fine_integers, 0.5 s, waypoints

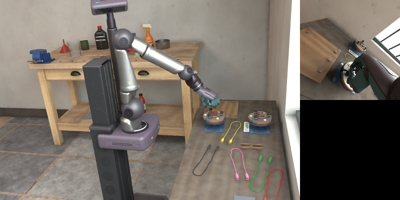R 427 142 78, 1 0 -100, 100 3 1, 0, tips 16 41 105, 19 50 106, 6 44 64, -10 41 57, -21 40 52. Base. Camera 662 -1427 829, -31 87 -39, 95 29 -10
42697,14248,7810,21864,22463,162,0,1572,4090,10474,1950,5045,10618,646,4394,6363,-959,4102,5676,-2128,4014,5190,0,0,0

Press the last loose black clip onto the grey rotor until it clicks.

42659,14039,9661,21923,22473,-38,42,1675,3182,10575,1802,6190,10717,648,4360,6911,-979,4069,6201,-2089,3898,5628,0,4,1
